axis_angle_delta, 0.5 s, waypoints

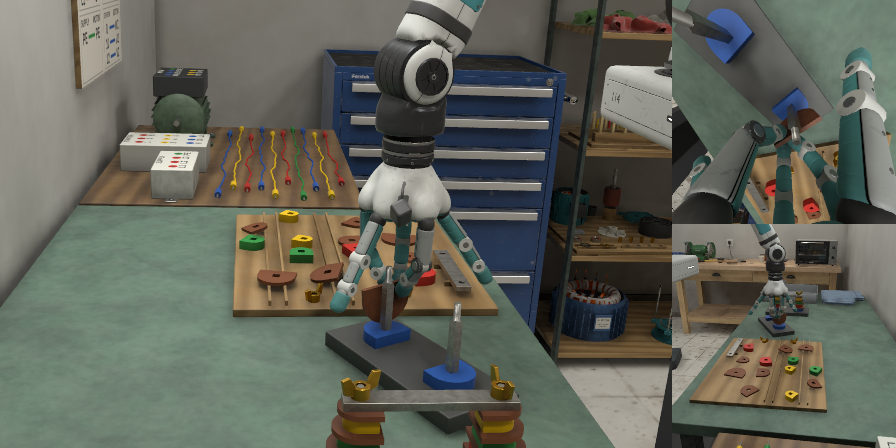R 504 174 88, 0 0 -100, 40 -92 0, 3, tips 0 -8 146, 100 -32 140, 7 8 147, -6 8 147, -103 -34 138. Base. Camera 671 1071 451, -9 -95 -31, -100 9 4

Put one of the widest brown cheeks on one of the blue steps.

position: 0.1 -0.2 3.0; gripper: 0.0; thumb: 0.0 0.7 -0.4; index: 0.1 0.0 -0.1; middle: -0.5 -0.7 -0.4; ring: 0.6 -0.8 -0.6; little: 0.8 0.3 0.5
base: 0.0 0.0 0.0
